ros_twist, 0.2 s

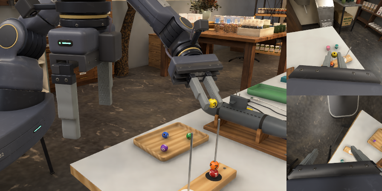R 444 -179 240, 0 0 -100, 0 100 0, 110. L 616 43 188, 43 -73 -53, -86 -50 -1, 19. Camera 605 -528 396, -22 92 -33, 97 23 0

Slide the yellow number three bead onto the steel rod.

right_twist: {linear: {x: 0.000, y: 0.000, z: 0.000}, angular: {x: 0.00, y: 0.00, z: 0.00}}
right_gripper: {position: 0.110}
left_twist: {linear: {x: 0.053, y: -0.045, z: 0.001}, angular: {x: -0.05, y: -0.03, z: -0.05}}
left_gripper: {position: 0.015}
